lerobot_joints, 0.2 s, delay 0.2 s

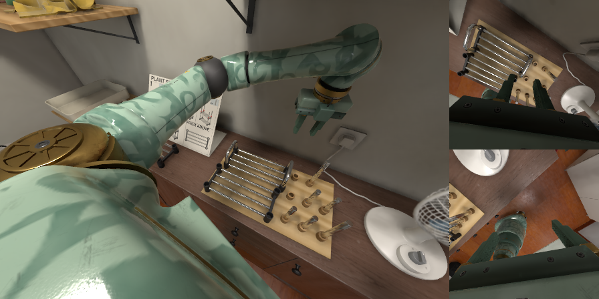R joints 47 70 -25 132 149 -147 123, 342 -334 1052, 0 0 -100, -18 -98 0, 110. L joints 94 25 -75 87 130 -133 143, 531 133 1078, 7 7 -100, 56 -83 -1, 39. Torso joints 346. Base. Head 46 49. Camera 118 56 1380, 46 47 -75, 72 -70 0
{"right_j1.pos": 46.6, "right_j2.pos": 69.8, "right_j3.pos": -25.4, "right_j4.pos": 132.0, "right_j5.pos": 148.8, "right_j6.pos": -147.0, "right_j7.pos": 122.6, "right_grip.pos": 100, "left_j1.pos": 93.7, "left_j2.pos": 25.3, "left_j3.pos": -74.8, "left_j4.pos": 87.2, "left_j5.pos": 129.8, "left_j6.pos": -132.9, "left_j7.pos": 142.6, "left_grip.pos": 35, "t1.pos": 345.8, "forward.pos": 0.0, "left.pos": 0.0, "turn_left.pos": 0.0, "pan.pos": 45.7, "tilt.pos": 48.6}

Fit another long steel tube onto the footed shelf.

{"right_j1.pos": 46.6, "right_j2.pos": 69.8, "right_j3.pos": -25.4, "right_j4.pos": 132.0, "right_j5.pos": 148.8, "right_j6.pos": -147.0, "right_j7.pos": 122.5, "right_grip.pos": 100, "left_j1.pos": 88.9, "left_j2.pos": 6.4, "left_j3.pos": -69.9, "left_j4.pos": 62.7, "left_j5.pos": 115.2, "left_j6.pos": -128.5, "left_j7.pos": 128.4, "left_grip.pos": 35, "t1.pos": 345.8, "forward.pos": 0.0, "left.pos": 0.0, "turn_left.pos": 0.0, "pan.pos": 45.7, "tilt.pos": 48.6}
